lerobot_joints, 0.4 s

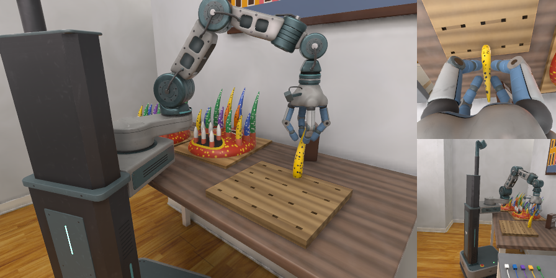R joints 35 49 27 90 0 63 -98, 233 -519 955, 0 0 -100, 97 23 0, 33, tips 0 -26 157, 26 0 158, 0 26 157, -26 0 157. Torso joints 587. Base. Camera -567 -506 1203, 88 34 -32, 35 -94 -3
{"j1.pos": 35.4, "j2.pos": 49.4, "j3.pos": 27.4, "j4.pos": 89.7, "j5.pos": 0.0, "j6.pos": 62.9, "j7.pos": -97.9, "grip.pos": 20, "thumb_x.pos": 0.0, "thumb_y.pos": -25.7, "thumb_z.pos": 157.5, "index_x.pos": 25.8, "index_y.pos": 0.0, "index_z.pos": 157.9, "middle_x.pos": 0.0, "middle_y.pos": 25.9, "middle_z.pos": 157.1, "ring_x.pos": -26.1, "ring_y.pos": 0.0, "ring_z.pos": 157.4, "t1.pos": 587.2, "forward.pos": 0.0, "left.pos": 0.0, "turn_left.pos": 0.0}

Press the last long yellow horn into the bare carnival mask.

{"j1.pos": 34.9, "j2.pos": 51.0, "j3.pos": 28.7, "j4.pos": 93.3, "j5.pos": 0.2, "j6.pos": 57.8, "j7.pos": -99.1, "grip.pos": 20, "thumb_x.pos": 0.0, "thumb_y.pos": -25.2, "thumb_z.pos": 157.6, "index_x.pos": 25.7, "index_y.pos": 0.0, "index_z.pos": 157.9, "middle_x.pos": 0.0, "middle_y.pos": 25.5, "middle_z.pos": 157.9, "ring_x.pos": -26.2, "ring_y.pos": 0.0, "ring_z.pos": 157.4, "t1.pos": 587.2, "forward.pos": 0.0, "left.pos": 0.0, "turn_left.pos": 0.0}
